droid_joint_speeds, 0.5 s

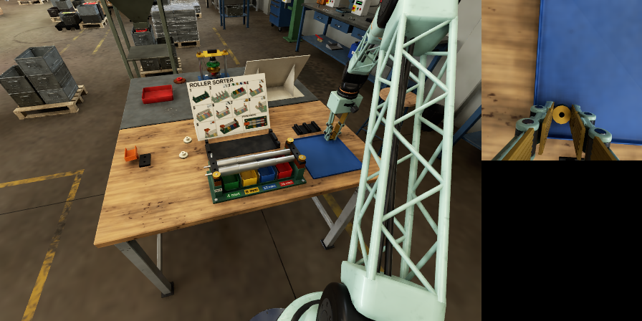R joints 34 55 80 0 45 -29, 799 -511 32, 0 0 -100, 7 100 0, 29. Torso joints 166. Base. Head -15 45. Camera 59 189 738, 68 -18 -71, -26 -97 0

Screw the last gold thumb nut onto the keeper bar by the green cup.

[-0.11, -0.22, 0.23, 0.00, -0.01, -0.51, 0.89, 0.000, 0.000, 0.000, 0.000, 0.00, 0.00]
